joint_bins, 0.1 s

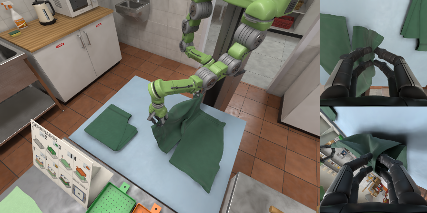R joints -82 -34 17 122 119 75 63, 269 126 956, 64 52 -56, -72 17 -67, 0, tips 19 -8 148, 18 6 148, -18 6 148, -18 -9 148. L joints 2 30 40 41 124 143 -119, 634 221 1017, 0 0 -100, 50 -87 0, 0, tips 19 5 146, 18 -11 145, -18 -8 145, -18 6 146. Torso joints 780. Base. Camera 881 665 1764, -32 -55 -77, -87 50 1

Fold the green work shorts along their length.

128 128 128 127 129 125 122 0 128 128 128 128 128 128 128 128 128 128 128 128 130 126 132 127 126 131 124 0 128 128 128 128 128 128 128 128 128 128 128 128 128 128 128 128
